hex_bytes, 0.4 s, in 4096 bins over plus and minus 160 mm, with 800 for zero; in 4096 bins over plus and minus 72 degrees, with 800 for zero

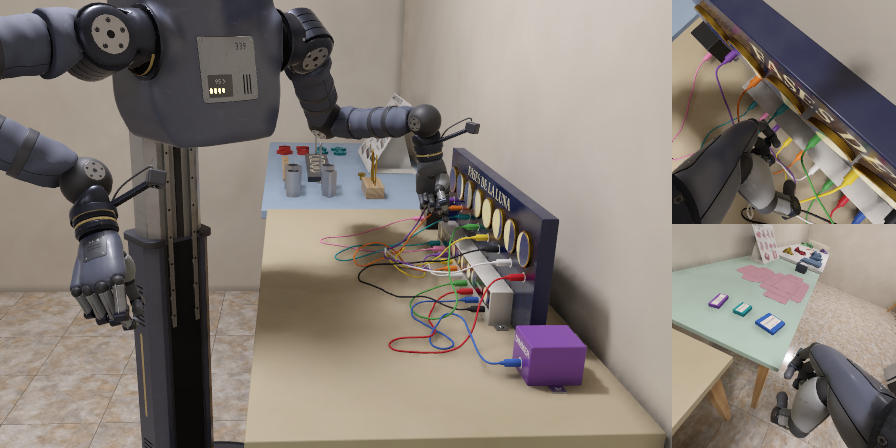R -267 419 862, 34 94 4, 10 1 -100, 10, tips 17 29 106, 17 65 108, 6 43 74, -10 40 66, -21 39 59. L 256 427 1444, 11 78 -61, -20 -59 -78, 32, tips 16 -14 108, 16 -80 109, 6 -44 74, -10 -41 66, -21 -39 60. Base. Camera 558, 1 30 96, 100 -2 0

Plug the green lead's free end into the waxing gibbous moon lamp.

800800800800800800E678008008008008008008008008008008008008008008006588457A985066DB3FA958008008007FD80D803800800800800800800800800800800800800
